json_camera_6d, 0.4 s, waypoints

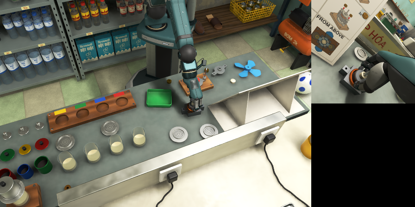R 175 1 1180, -1 62 78, 26 76 -60, 33, tips 15 22 124, 24 70 125, 6 71 125. Base. Camera 1784, 0 -62 -79
{"arm": {"position": [0.175, 0.001, 1.180], "rotation": [0.964, -0.199, 0.174, 0.265, 0.755, -0.599], "gripper": 0.033, "thumb": [0.015, 0.022, 0.124], "index": [0.024, 0.070, 0.125], "middle": [0.006, 0.071, 0.125]}, "base": [0.000, 0.000, 0.000]}

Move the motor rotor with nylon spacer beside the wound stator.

{"arm": {"position": [0.176, 0.002, 1.180], "rotation": [0.964, -0.199, 0.175, 0.264, 0.756, -0.599], "gripper": 0.041, "thumb": [0.015, 0.018, 0.125], "index": [0.024, 0.074, 0.125], "middle": [0.006, 0.075, 0.125]}, "base": [0.000, 0.000, 0.000]}
